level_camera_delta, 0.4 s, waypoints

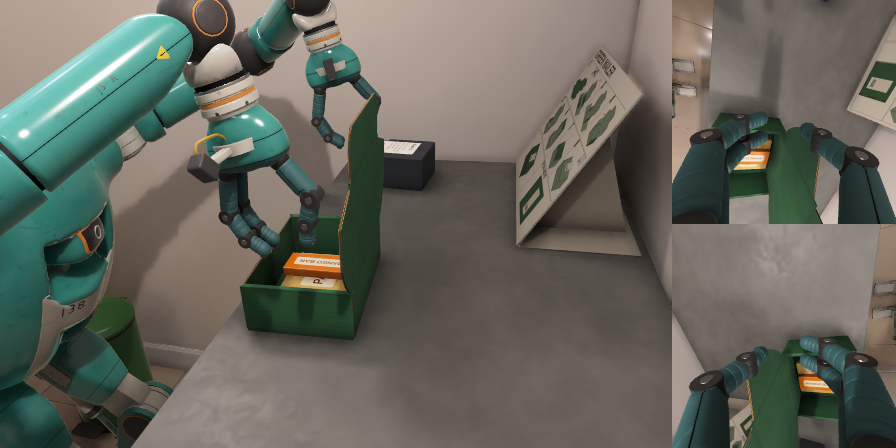R -75 274 530, 26 97 -4, -89 25 37, 35, tips 0 -26 146, 12 25 146, -12 25 146. L 11 275 897, 24 97 -6, 97 -25 -5, 35, tips 0 26 145, 12 -26 146, -12 -25 146. Base. Camera 1321, -3 44 90, 100 7 0

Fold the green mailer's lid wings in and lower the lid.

R550498482491479495501t500500500i500500500m500500500 L553499493506520492501t500500500i500501500m500500500 B500500500
